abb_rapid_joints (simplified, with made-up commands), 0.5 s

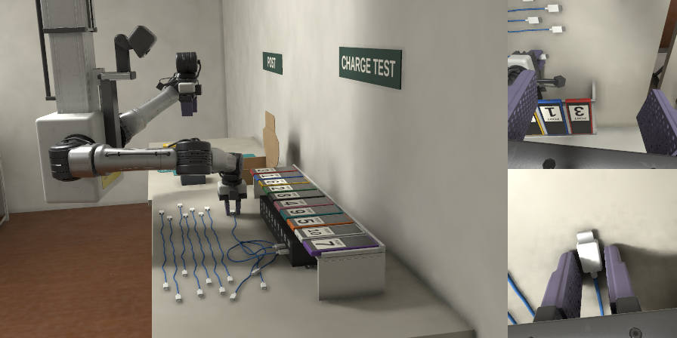R joints 92 9 -106 92 -86 69 -21, 486 59 15, -2 11 -99, 98 22 0, 25. L joints 122 51 -79 124 128 -107 81, 330 207 347, 0 0 -100, 0 100 0, 94. Torso joints 257. Base. Camera 685 -1866 613, -6 97 -23, 100 5 -3
T_ROB_R: MoveAbsJ [92.2,9.4,-105.5,91.7,-85.9,69.0,-21.4], v10, fine, tool0;
T_ROB_R: g_MoveTo 24.7;
T_ROB_L: MoveAbsJ [122.1,50.8,-78.8,123.8,128.4,-106.6,80.9], v10, fine, tool0;
T_ROB_L: g_MoveTo 94.0;
Set_torso [257.4];
Set_base [0.0,0.0,0.0];

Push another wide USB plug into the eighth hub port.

T_ROB_R: MoveAbsJ [92.5,9.5,-105.3,91.9,-85.7,69.2,-21.3], v10, fine, tool0;
T_ROB_R: g_MoveTo 0.0;
